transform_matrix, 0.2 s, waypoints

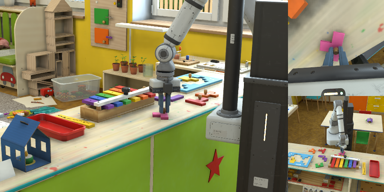R -24 419 28, 0 -1 -100, 66 -75 0, 13. Base. Camera -1676 -241 562, 88 40 -26, 42 -91 2
matrix: 0.748 0.664 -0.003 -0.024 0.664 -0.748 -0.006 0.419 -0.006 0.002 -1.000 0.028; gripper: 0.013
base: 0.000 0.000 0.000

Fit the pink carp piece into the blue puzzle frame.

matrix: 0.748 0.664 -0.003 -0.024 0.664 -0.748 -0.005 0.419 -0.006 0.001 -1.000 0.050; gripper: 0.000
